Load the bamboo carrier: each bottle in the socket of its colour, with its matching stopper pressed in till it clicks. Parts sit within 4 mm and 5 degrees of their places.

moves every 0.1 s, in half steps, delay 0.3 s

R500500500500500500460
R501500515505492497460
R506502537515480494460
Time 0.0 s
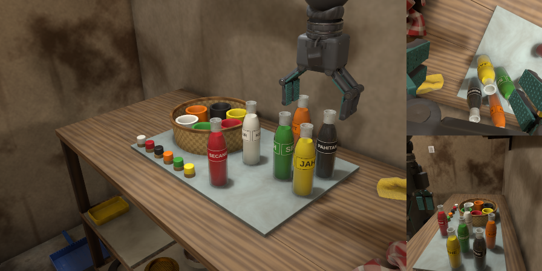C527 R553572416499600500427500569112e459452373

R509504559520474491464
R513504575522472490500
R514506590523472492500
R515508599523472492500
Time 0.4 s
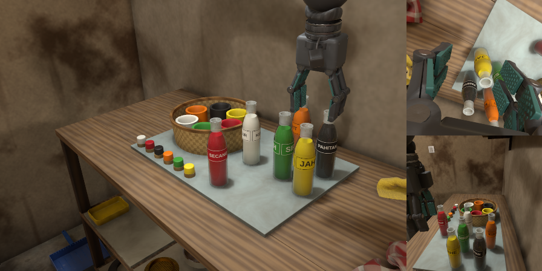C527 R554572421502600507421497561064e461451371

R516508602524470489500
R516508605524470489500
R516508610525470491500
R517510607525472491500
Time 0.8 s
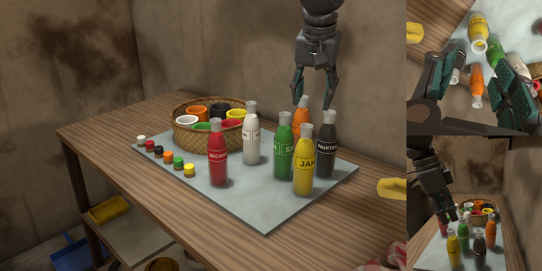C527 R558574441505597523410494543054e470455366

R517510600525472491500
R513508593525472491500e556556495
R510506581525470491500e555556489
R509504568525470491500
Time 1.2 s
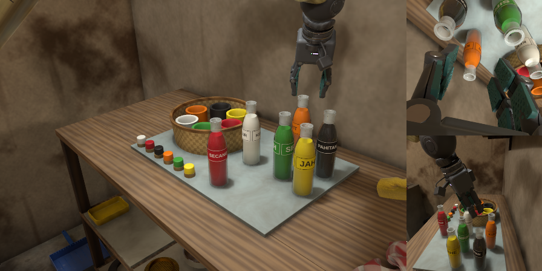C527 R561576463504591540402495521054e481464366

R508502544520478494500
R502502517510492497500
hold
R495496503502500499500
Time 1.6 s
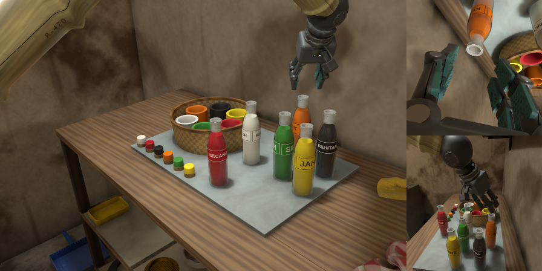C527 R564577480499584555400499499054e493477364

R498498501
R501514506
R500530521
R497540529
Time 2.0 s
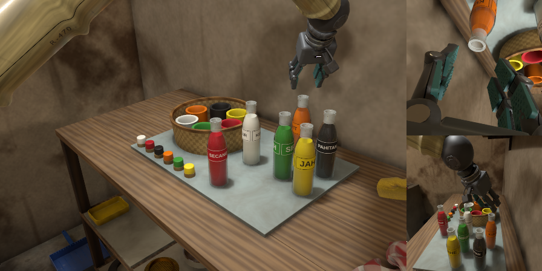C527 R563577481499582557400500497054e496479363

R497542524
R500540516
R500536513
R499528512
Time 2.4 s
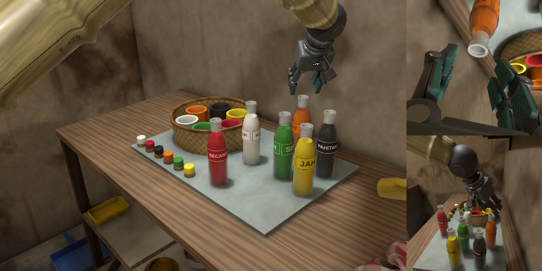C527 R564584485498582557400500497054e497483366

R498516505
R498504501
hold
R498500501500500500460
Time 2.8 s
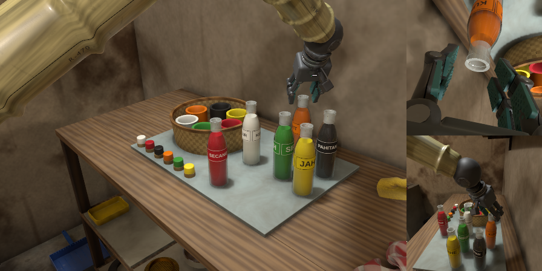C527 R564591488498582557400500497054e499488370

R498500501500500500460
R498498501500500500460
R500498500500500500460
hold
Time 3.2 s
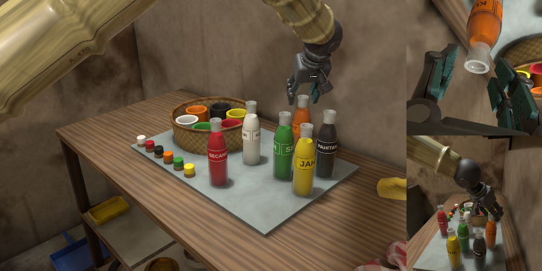C527 R564592488498582557400500497049e499488370

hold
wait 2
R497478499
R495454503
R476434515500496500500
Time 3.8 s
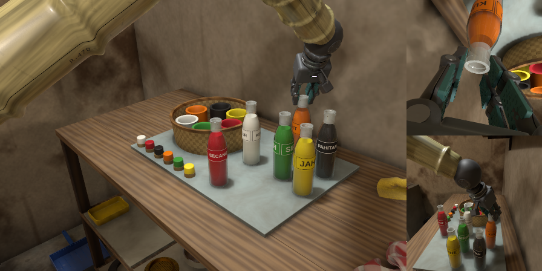C527 R564591488498582557400500497030e499489370

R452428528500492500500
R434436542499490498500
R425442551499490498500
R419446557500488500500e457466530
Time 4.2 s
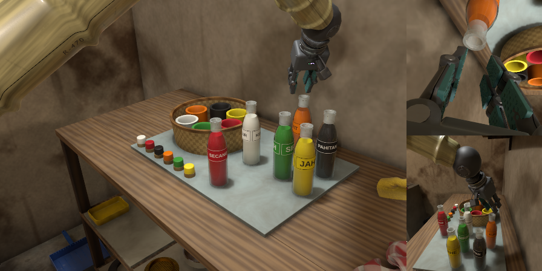C527 R560581490497582557400500495031e497484369

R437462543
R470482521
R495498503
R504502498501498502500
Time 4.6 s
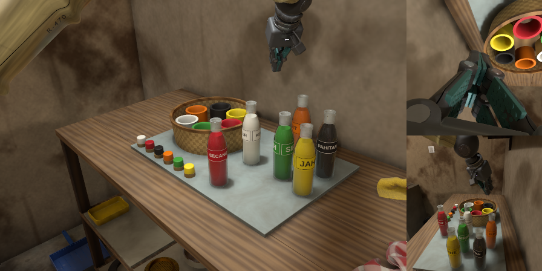C527 R544569501493582557401500487000e488476374

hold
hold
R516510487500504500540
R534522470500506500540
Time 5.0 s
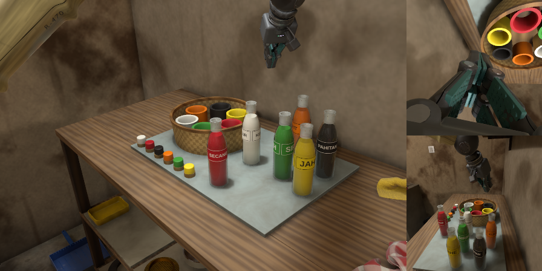C527 R543568502492582557401500487000e486475375

R548532458500506500540
R555536455500506500527
R555538455500508500500
R553536455500508500500
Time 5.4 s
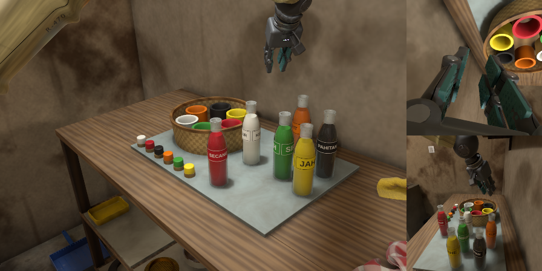C527 R548571498494582557401500489040e488476374

R546532459500506500500
R539526468499506498500
R522514481
R506502494500502500500
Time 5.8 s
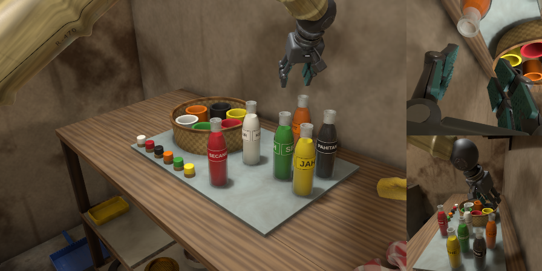C527 R560579488497582557400500495054e495481368

hold
hold
R499518507
R499536514
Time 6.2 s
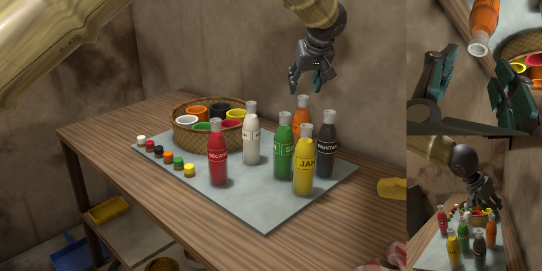C527 R564582484498582557400500497054e497483366

R500542516
R500534513
R498520508
R497510504
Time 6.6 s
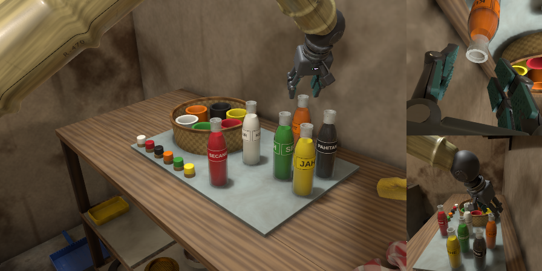C527 R564587486498582557400500497054e498485368

R499502503
hold
hold
R497498499500500500460
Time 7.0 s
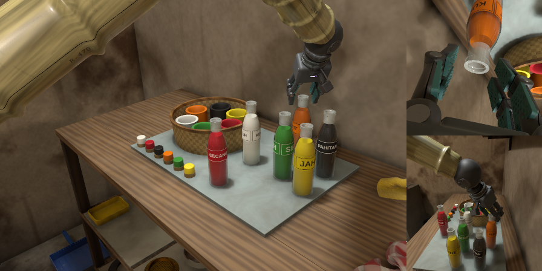C527 R564591488498582557400500497054e499489370

R498498501500500500460
R500500500500500500460
R500500500500500500471
hold
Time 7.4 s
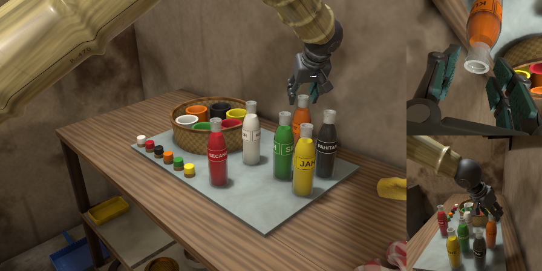C527 R564591488498582557400500497040e499489370

hold
R498480501
R495456503
R476434515499496498500
R452426528499492498500e465458512
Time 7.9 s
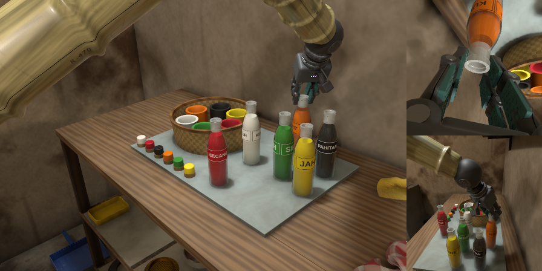C527 R564591488498582557400499497029e500489370

R432428543500490500500e460458519
R423434551500490500500e459462522
R419442552502490499500e459466524
R416446554502488499500e460470526
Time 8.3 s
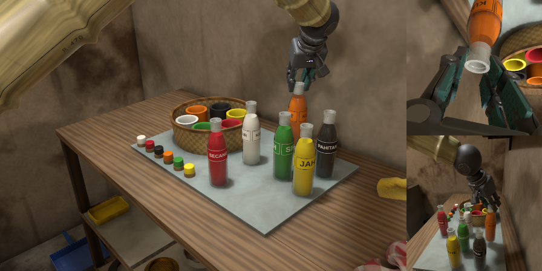C527 R559580491497582557400500494029e495482371

R412456556500488500500
R408466561500490500500
R406480562500490500500
R406488562500490500500
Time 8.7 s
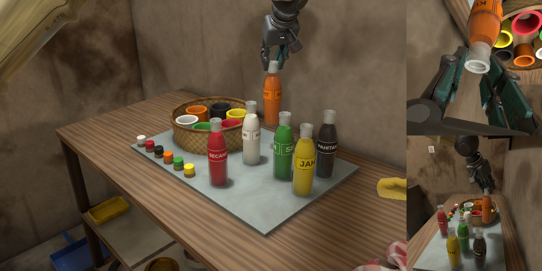C527 R542568502492582557401500486029e486475376

R406496562500490500500
R408500561500490500500
R408500561500490500500
R409500563500490500500
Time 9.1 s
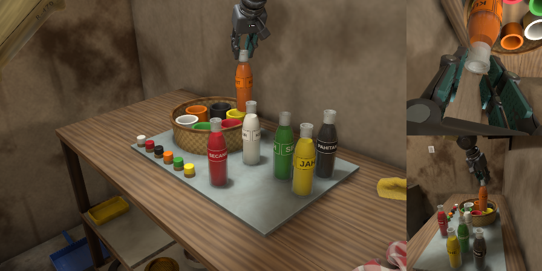C527 R522563516488582556402500479029e477472384

R407502564500490500500
R410504560500490500500e460510549
R421504552500488500500e466512543
R443500537502490499500e478510530
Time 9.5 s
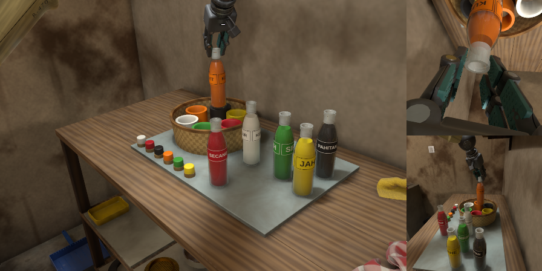C527 R502564529484582555404500471029e469473393

R469498519
R490496503500498500500
hold
hold
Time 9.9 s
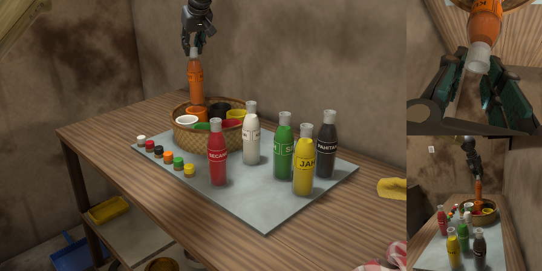C527 R485565541480582553407500464029e462475402

R501514502
R502530504
R504544503
R502550499
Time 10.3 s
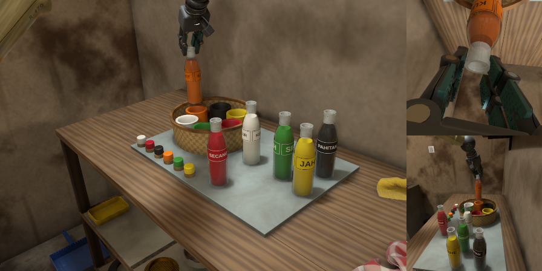C527 R484565542479582553407500463029e462475403

R499556498
R499562498
R500554500
R502538499
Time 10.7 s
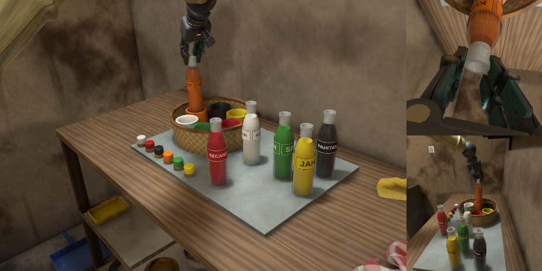C527 R484574542479582553407500463029e464480405

R499520498
R498508496
hold
hold
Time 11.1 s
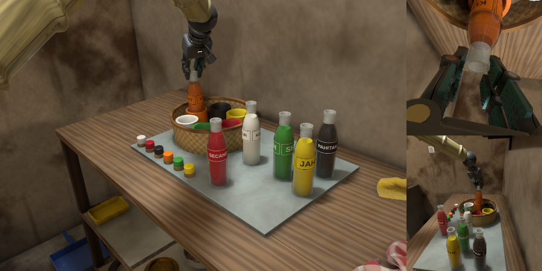C527 R485586542479582553407500463029e467485407

hold
R498504501500500500525
hold
hold
